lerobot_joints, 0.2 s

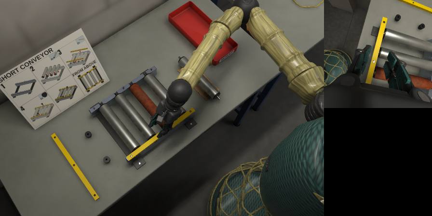R joints 88 46 93 125 80 68 23, 636 -23 159, 23 36 -90, 85 -53 0, 46. Torso joints 633. Base. Camera 457 398 1371, 15 -38 -91, -94 -35 -1
{"j1.pos": 88.3, "j2.pos": 46.0, "j3.pos": 92.7, "j4.pos": 125.2, "j5.pos": 80.3, "j6.pos": 68.4, "j7.pos": 22.7, "grip.pos": 41, "t1.pos": 633.1, "forward.pos": 0.0, "left.pos": 0.0, "turn_left.pos": 0.0}

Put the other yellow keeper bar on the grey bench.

{"j1.pos": 88.3, "j2.pos": 46.4, "j3.pos": 92.7, "j4.pos": 125.5, "j5.pos": 80.8, "j6.pos": 68.2, "j7.pos": 21.8, "grip.pos": 41, "t1.pos": 633.0, "forward.pos": -0.1, "left.pos": 0.0, "turn_left.pos": 0.0}
